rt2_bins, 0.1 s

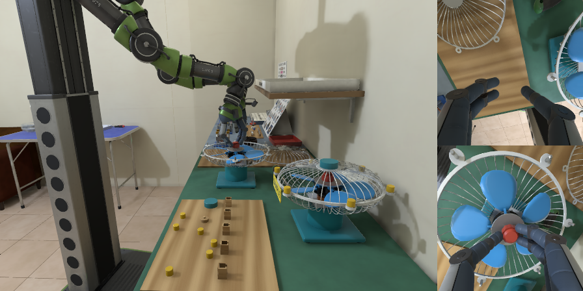R 580 44 163, 11 12 -99, 72 67 17, 20, tips 0 -20 145, 12 17 146, -12 17 146. L 557 267 172, 0 0 -100, -18 -98 1, 36, tips 0 27 146, 12 -26 146, -12 -26 147. Base. Camera 764 -911 407, -24 94 -25, 97 24 -3

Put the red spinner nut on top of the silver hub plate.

0 128 127 128 126 128 135 216 128 126 129 128 131 129 128 131 129 128 128 128 128 128 128 183 128 128 128 128 128 128 128 128 128 128 128 128
